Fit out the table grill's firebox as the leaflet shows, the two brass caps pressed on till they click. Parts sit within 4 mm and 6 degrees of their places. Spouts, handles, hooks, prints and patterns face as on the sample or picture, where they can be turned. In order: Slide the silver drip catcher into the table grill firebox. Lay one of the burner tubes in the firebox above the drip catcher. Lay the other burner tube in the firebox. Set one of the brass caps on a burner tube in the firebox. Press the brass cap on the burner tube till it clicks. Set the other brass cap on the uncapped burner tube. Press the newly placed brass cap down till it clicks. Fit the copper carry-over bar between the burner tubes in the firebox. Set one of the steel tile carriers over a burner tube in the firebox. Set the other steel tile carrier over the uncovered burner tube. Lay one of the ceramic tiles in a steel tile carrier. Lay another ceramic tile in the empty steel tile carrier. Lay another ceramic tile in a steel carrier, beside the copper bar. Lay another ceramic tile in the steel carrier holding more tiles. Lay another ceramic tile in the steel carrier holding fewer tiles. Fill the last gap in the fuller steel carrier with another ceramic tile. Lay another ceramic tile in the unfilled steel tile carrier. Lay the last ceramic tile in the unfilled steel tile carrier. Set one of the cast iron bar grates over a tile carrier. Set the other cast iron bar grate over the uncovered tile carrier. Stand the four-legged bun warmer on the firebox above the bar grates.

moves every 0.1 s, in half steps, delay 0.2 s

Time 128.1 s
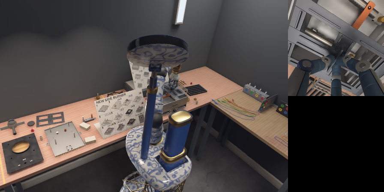C534 R591756668500600500444500583001t500489647i506504646m494504646e546685600

hold
hold
hold
R500522500496498499500
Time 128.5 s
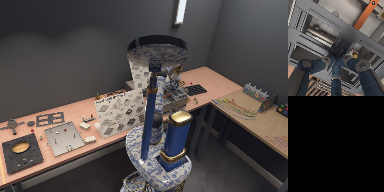C534 R593757668500600500446500584001t500489647i506504646m494504646e548686601

R501546498494498498500
R504556501
R506552502498500499500e496522518
R504542501
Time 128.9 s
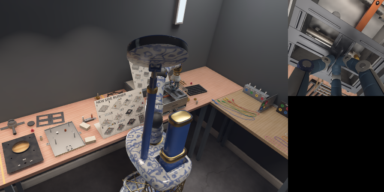C534 R593762668500600498445502583001t500489647i506504646m494504646e547688602

R499530502
R498514499
R497504497
hold
